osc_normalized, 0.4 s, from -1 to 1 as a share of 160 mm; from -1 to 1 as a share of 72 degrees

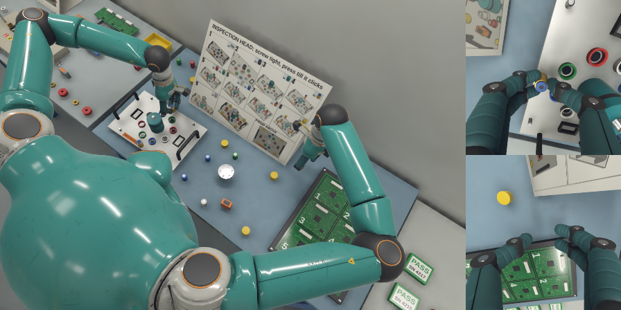R 469 -255 99, 0 0 -100, 99 -15 0, 30, tips 0 -24 145, 12 23 147, -12 23 147. L 396 225 41, 1 0 -100, -96 -26 -1, 6, tips 0 12 145, 12 -11 146, -12 -10 146. Base. Camera 36 -278 897, 36 24 -90, 59 -81 2

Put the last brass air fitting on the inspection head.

[0.000, 0.000, 0.000, 0.000, 0.000, 0.000, 0.53, 0.000, 0.000, 0.000, 0.000, 0.000, 0.000, 0.000, 0.000, 0.000, 0.006, 0.013, 0.014, 0.001, 0.006, -0.667, 1.00, 0.000, 0.118, 0.062, 0.000, -0.104, 0.051, 0.000, -0.094, 0.044, 0.000, 0.000, 0.000]
